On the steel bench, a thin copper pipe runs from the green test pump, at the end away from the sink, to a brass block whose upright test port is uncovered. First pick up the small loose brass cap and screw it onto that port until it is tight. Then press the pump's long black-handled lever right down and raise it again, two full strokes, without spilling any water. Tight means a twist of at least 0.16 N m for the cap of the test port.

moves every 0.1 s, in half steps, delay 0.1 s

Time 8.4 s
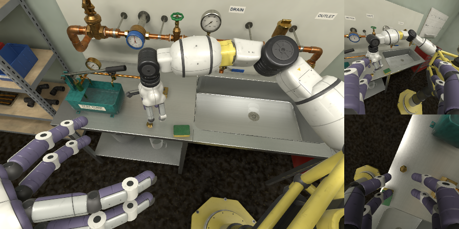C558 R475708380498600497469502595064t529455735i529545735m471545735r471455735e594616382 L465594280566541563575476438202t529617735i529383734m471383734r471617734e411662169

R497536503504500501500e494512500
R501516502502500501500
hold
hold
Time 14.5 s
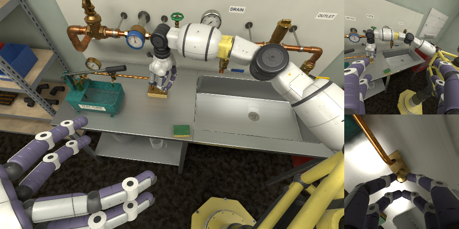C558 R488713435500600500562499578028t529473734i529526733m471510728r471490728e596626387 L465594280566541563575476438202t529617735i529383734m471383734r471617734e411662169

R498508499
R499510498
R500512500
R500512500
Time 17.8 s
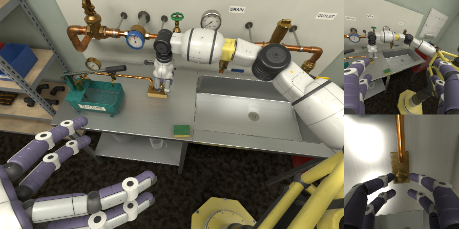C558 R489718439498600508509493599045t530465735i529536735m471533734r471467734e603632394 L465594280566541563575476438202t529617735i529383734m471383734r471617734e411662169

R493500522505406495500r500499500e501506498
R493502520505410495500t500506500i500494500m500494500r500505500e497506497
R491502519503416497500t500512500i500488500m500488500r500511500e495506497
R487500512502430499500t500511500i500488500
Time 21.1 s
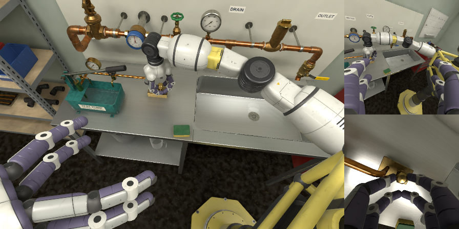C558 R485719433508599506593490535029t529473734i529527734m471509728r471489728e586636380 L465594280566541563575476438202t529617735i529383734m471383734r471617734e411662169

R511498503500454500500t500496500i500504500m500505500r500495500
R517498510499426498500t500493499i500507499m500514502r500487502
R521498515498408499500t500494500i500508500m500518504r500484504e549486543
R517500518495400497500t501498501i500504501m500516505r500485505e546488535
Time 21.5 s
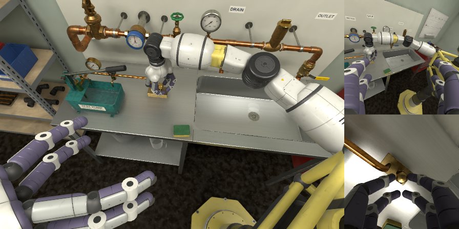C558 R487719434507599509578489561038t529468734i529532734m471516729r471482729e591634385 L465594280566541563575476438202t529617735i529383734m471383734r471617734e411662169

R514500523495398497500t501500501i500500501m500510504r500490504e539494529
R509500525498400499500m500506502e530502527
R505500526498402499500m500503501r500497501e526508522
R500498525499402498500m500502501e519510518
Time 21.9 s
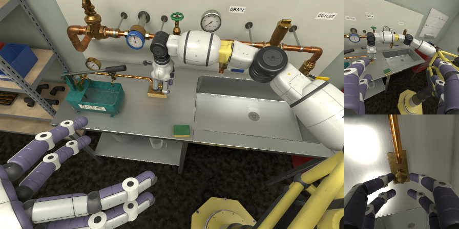C558 R489719438502599511518489598045t530465735i529535735m471532734r471467734e600632392 L465594280566541563575476438202t529617735i529383734m471383734r471617734e411662169

R495498522499406498500e511508510
R493500520501406498500e503506505
R491500521501414498500t500513500i500488500m500488500r500512500
R490502517501422498500
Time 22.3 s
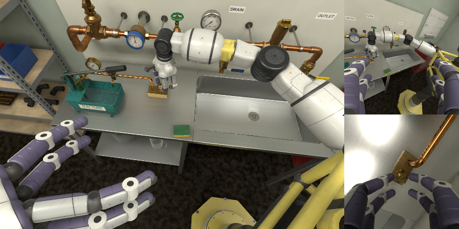C558 R488718443496599509450490586044t530465735i529535735m471535735r471466735e602634394 L465594280566541563575476438202t529617735i529383734m471383734r471617734e411662169

R490502511502444499500t500503499i500496499m500496499r500504499
R493500506502474501500t500507495i500486494m500490495r500510495
R500500500502508501500t500516492i500475488m500480490r500520490
R505498495502534499500t500521491i500470486m500474488r500526488
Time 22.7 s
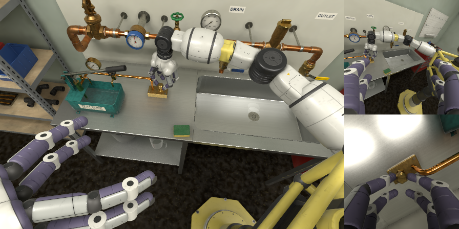C558 R487719445493600507420490559031t530472734i529528734m471524733r471476733e601637394 L465594280566541563575476438202t529617735i529383734m471383734r471617734e411662169

R508496490500558500500i500471488m500482492r500518492e506484498
R510498485499578502500t500523491i500468487m500486494r500514494e509482502
R509498481499590504500m500486495r500514495e504482501
R507498478499596504500
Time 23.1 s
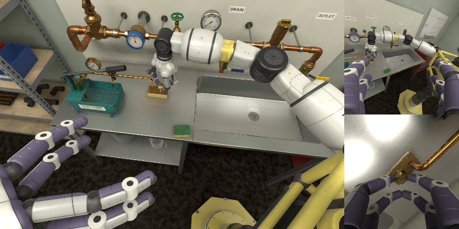C558 R488719443496599510445490583028t529473733i529527733m471510727r471490727e602634394 L465594280566541563575476438202t529617735i529383734m471383734r471617734e411662169

R504498476499598502500
R500498475499600504500
R496498476501598504500e477496483
R492498477501600504500e469496477
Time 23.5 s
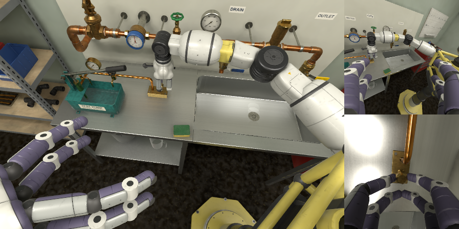C558 R489719439501599510510490599028t528473733i529527734m471510728r471490728e600633393 L465594280566541563575476438202t529617735i529383734m471383734r471617734e411662169

R488498478501600502500e462496466
R485498481502598501500
R483498484504592501500
R484498488504576501500
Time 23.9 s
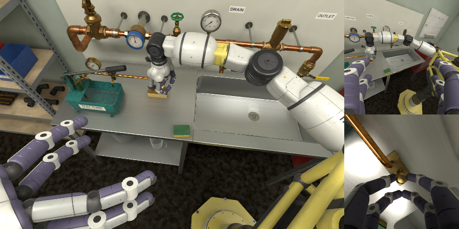C558 R487719434506599508572490569028t528473734i529527734m471510728r471490728e592634386 L465594280566541563575476438202t529617735i529383734m471383734r471617734e411662169

R490498492504552501500t501515495i499478492m500490496r500509496
Rt500503499i500495499m500498499r500502499
R502498499502496499500t500499500i500501500m500501500r500499500
R509498504502462499500t500497500i500503500m500503500r500497500e527482524
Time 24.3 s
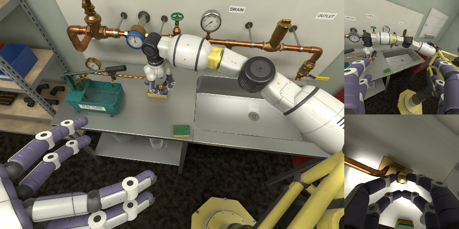C558 R485719433509599506593490535030t528472734i529527734m471511729r471490728e586636381 L465594280566541563575476438202t529617735i529383734m471383734r471617734e411662169

R515498509500434500500t500494500i500506500m500510501r500490501e543476538
R520498513498412499500t501492500i500507500m500516504r500484504
R519500518496398499500t501496500i500504500m500517504r500483504
R514500523495396497500t501500500m500513504r500487504e544500534
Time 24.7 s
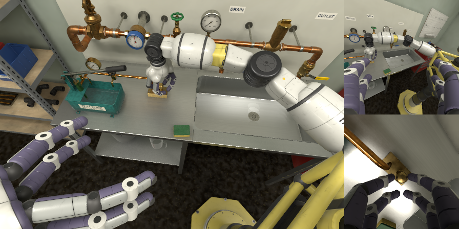C558 R487719434506599510571489569042t529465734i529533734m471520730r471480730e593633386 L465594280566541563575476438202t529617735i529383734m471383734r471617734e411662169

R511500526497398497500r500492502e536498526
R504498524497402497500m500504501e527502518
R502498522498404499500m500502501e519506518
R498500523499404498500r500498501e514508513
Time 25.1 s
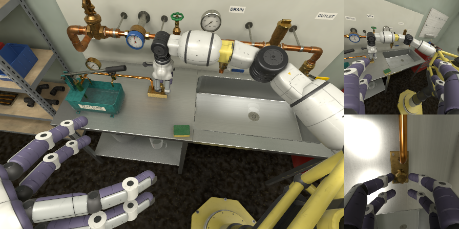C558 R489719439501599511505489599044t530465734i529535734m471533734r471467734e600633392 L465594280566541563575476438202t529617735i529383734m471383734r471617734e411662169

R493500522501406498500e508510508
R491500519501412498500t500507500i500492500m500492500r500507500e501510502
R488500518501420498500t500511500i500489500m500488500r500512500e497510497
R489502513502434499500t500511500i500489500r500511500e496510499
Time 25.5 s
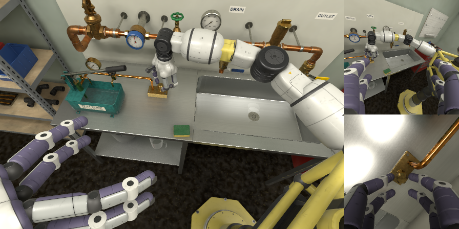C558 R488718443496599509441490580041t530467734i529533734m471533735r471467735e602635394 L465594280566541563575476438202t529617735i529383734m471383734r471617734e411662169

R494500508502464499500t500503498i500493497m500494497r500506497
R499500502502498501500t500511494i500481491m500485492r500514492
R503500497502528501500t500519491i500470486m500475488r500524488
R508498492501550502500
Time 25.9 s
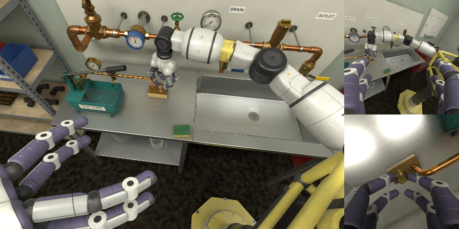C558 R487719445494599508421490560030t530472734i529528734m471519731r471480731e601636394 L465594280566541563575476438202t529617735i529383734m471383734r471617734e411662169

R511498487499572502500t500523492i500469487m500485494r500515495e505488503
R510498483499586502500e501484498
R509498479499594502500e497486495
R505498478499598504500e492490494
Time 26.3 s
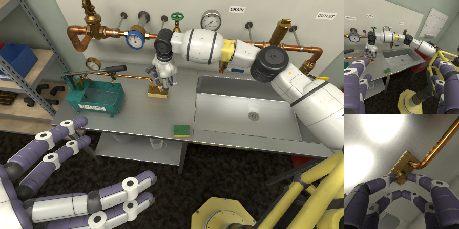C558 R489719442497599510455490589029t529473734i529527734m471510728r471490728e602634394 L465594280566541563575476438202t529617735i529383734m471383734r471617734e411662169

R500498477499598504500e487492489
R498498476501598504500e479494485
R494498477501598502500e471498477
R490498478503602503500e464502474
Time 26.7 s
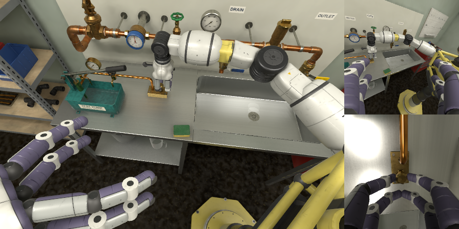C558 R489719438502599510522490597029t528473734i529527734m471510728r471490728e599633392 L465594280566541563575476438202t529617735i529383734m471383734r471617734e411662169

R487498481502600501500e460506465
R485498483502594501500e457506462
R484500488504580501500
R487500489504564501500
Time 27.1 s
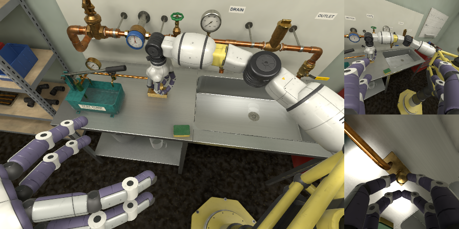C558 R486719434507600507579490560029t529473734i529527734m471510728r471490728e591634385 L465594280566541563575476438202t529617735i529383734m471383734r471617734e411662169

R494498493504536499500
Rt501522491i499468487
hold
hold
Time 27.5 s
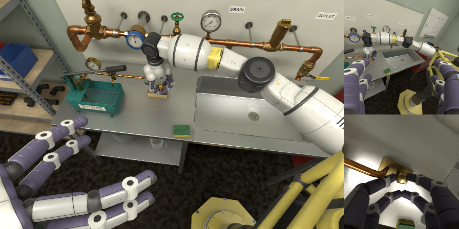C558 R485719433509599506594490534029t529473734i529527734m471510728r471490728e585636380 L465594280566541563575476438202t529617735i529383734m471383734r471617734e411662169

R500500500500500500500i499468486
Ri499468486
Ri499468486
Ri499468486
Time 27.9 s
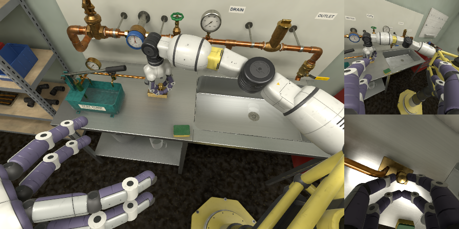C558 R485719433508599506593490535029t529473734i529527734m471510728r471490728e585636380 L465594280566541563575476438202t529617735i529383734m471383734r471617734e411662169

Rt501520492i499471488m500487494r500512494 Lt500497500i500503500m500503500r500497500
R502498499502500499500t500509497i499487496m500494498r500506498 L495502512498498499500t500488500i500512500m500512500r500488500
R503498497502496499500t500499500i500501500m500501500r500499500 L485504529493494496500t500488500i500512500m500512500r500488500
R506498500502476499500t500498500i500502500m500503500r500497500 L476506550487490491500t500490500i500511500m500511500r500489500
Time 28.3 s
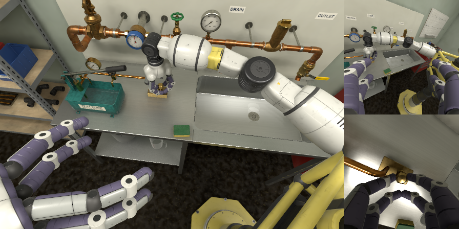C558 R485719433508599507593490535030t529472734i529528734m471511729r471490728e586636381 L464594281565541564575475439191t529608735i529392735m471392735r471608735e411662169

R514498505499450498500t500496500i500504500m500505500r500495500 L469508562482488486500t500494500i500511500m500511500r500489500
R518500512498422499500t500492500i500507500m500515503r500485503 L466508567478484485500t500495500i500511500m500511500r500489500
R519502518496404499500m500518504r500482504e550486543 L464510569478482485500t500495500i500511500m500511500r500489500
R518500520496396499500t500498500i500503500m500516504r500484504 L467508564478482487500t500493500i500511500m500511500r500489500
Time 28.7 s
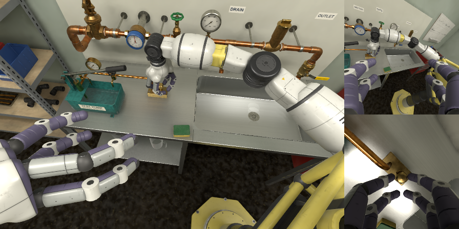C558 R487719434506599510571489569043t529465734i529534734m471521730r471479730e592634386 L458596294564544563577460450168t529599735i529406735m471406735r471594735e411659177

R514496523497396497500m500509503r500491503 L470510560480482489500t500492500i500511500m500511500r500489500
R509498525498402499500m500505502r500495502 L471508555482480488500t500492500i500511500m500511500r500489500
R504500524498402499500e524502521 L472508553482480488500t500491500i500511500m500511500r500489500
R500500525499404498500r500498501e518502514 L474508550482480488500t500491500i500511500m500511500r500488500
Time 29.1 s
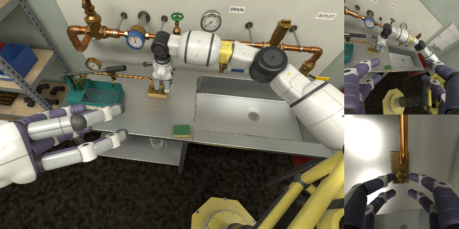C558 R489719439501599510505490599045t529465734i529535734m471533734r471467734e600634392 L451598306561548563577446466144t529589735i529419735m471419735r471581735e411655185

R493500522501406498500e506506507 L477508547482482488500t500491500i500512500m500512500r500488500
R491500521501408498500t500502500i500498500m500499500r500501500e503510503 L475508546482482488500t500491500i500512500m500512500r500488500
R491500519501416498500t500511500i500488500m500489500r500512500e500508500 L475508548482482488500t500490500i500512500m500512500r500488500
R490500515502424499500t500511500e496510501 L476508550482480488500t500490500i500512500m500512500r500488500
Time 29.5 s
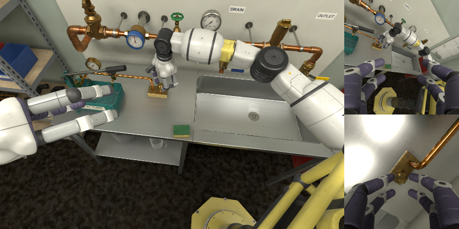C558 R488719444496600509441490580042t529466734i529534734m471533734r471466734e602635394 L446600316559551563574435483118t529577735i529434735m471434735r471566735e411650191

R490500509502450499500t501500500i500499500m500499500r500501500 L476510552482478488500t500491500i500512500m500512500r500488500
Rt501504497i500491495m500494496r500506496 L474512552482478486500t500489500i500512500m500512500r500488500
R501500498502514501500t500513494i500479491m500483492r500517492 L474512552480478487500t500489500i500512500m500512500r500488500
R507500494502538501500t500521491i500470487m500472488r500528488 L476512552482478486500t500488500i500512500m500512500r500488500
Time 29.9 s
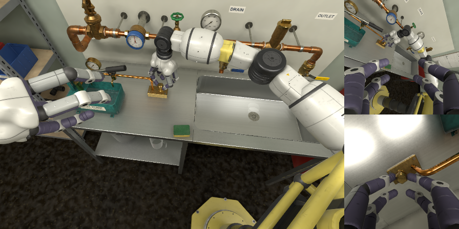C558 R487719445494600508420491560031t530471734i529528734m471524732r471477732e600637393 L441603327556555563568427503090t529563735i529448735m471448735r471551735e412646197

R510498489501562502500m500479491r500520491 L478510551482476488500t500488500i500513500m500513500r500488500
R510498485499580502500t500523492i500468488m500486495r500514495e504486501 L476512550482476488500t500488500i500513500m500513500r500487500
R509498481499592504500e502486501 L476512550482476486500t500487500i500506500m500506500r500494500
R507498478499596504500e495486495 L480512551482478488500t500487500i500506500m500506500r500494500
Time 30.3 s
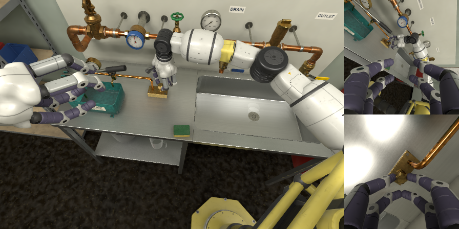C558 R488719443497599510448490585029t529473733i529527733m471510727r471490727e602635394 L437605336552558563560423521062t529550735i529462735m471462735r471538735e414641204

R502500477499598504500t501523491r500514494e489492490 L480514549484478488500t500487500
R500500477499598504500e480492487 L478514551484476488500t500497499i500506499m500506499r500494499
R496500476499598504500e475496482 L476516552484476488500t500496500i500501500m500501500r500499500
R492500477501600502500e468500473 L479514553484476488500t500493498i500509497m500509497r500491497
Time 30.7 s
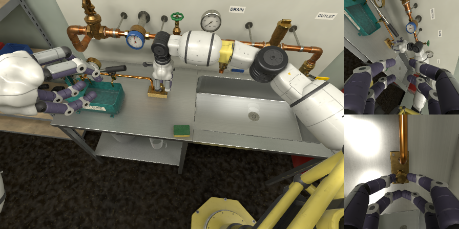C558 R489719438502599510522489597029t528473734i529527734m471510728r471490728e600633392 L432608348549561562545421542041t529536734i529469734m471469734r471531734e416637212

R488500478502600501500e463504468 L479516553484476488500t500497500i500499500m500499500r500501500
R483500482502600501500e457508462 L477518556484474488500t500499500
R483500484502590501500e456508460 L478520557484474488500
R487500489504570501500 L480520559484474488500
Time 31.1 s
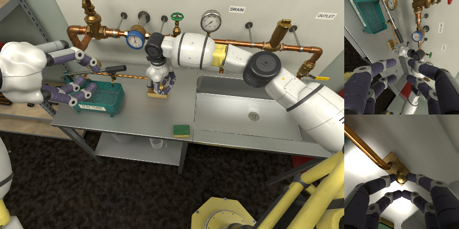C558 R486719434507599507580490560029t529473734i529527734m471510728r471490728e592634386 L427612359545565562530424558037t529532734i529469734m471469734r471531734e419633220

R490500492504548501500t500513496i500482494m500492497r500508497 L481522561484472488500
Rt500501500i500498500m500499500r500501500 L479524561484472488500
R504500499502488499500t500498500i500502500m500502500r500498500 L481524563486474487500
R511500503500456500500t500497500i500504500m500504500r500496500 L480532567486472487500
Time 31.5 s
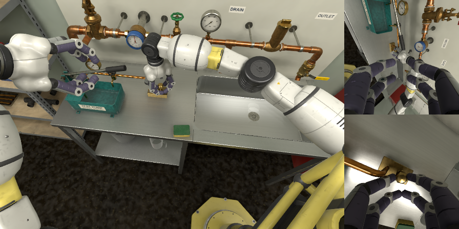C558 R485719433509599507593490535032t529471735i529528735m471511729r471489729e586636380 L423617371542568561511430571038t529532734i529469734m471469734r471531734e424629230

R517500510498428499500t500493499i500507499m500513501r500487501 L481536571487472489500
R521498517498408499500i500507500m500516504r500483504e551484545 L482540573487474489500
R517500518496398499500t501498500i500503500m500516504r500484504e550488541 L486540572488478493500
R514500523496398499500m500511504r500489504e546494535 L489544567493484496500
